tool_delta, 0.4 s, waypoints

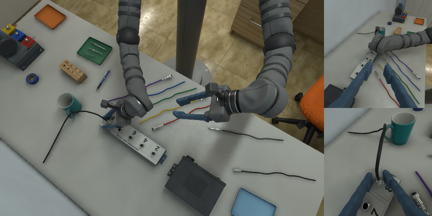R -290 833 237, -71 71 -6, -8 1 100, 26. L 28 605 216, -79 60 13, 26 14 96, 30. Camera 897, -5 94 34, 100 5 0

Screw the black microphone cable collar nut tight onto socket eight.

R498500499569499430501 L500500500
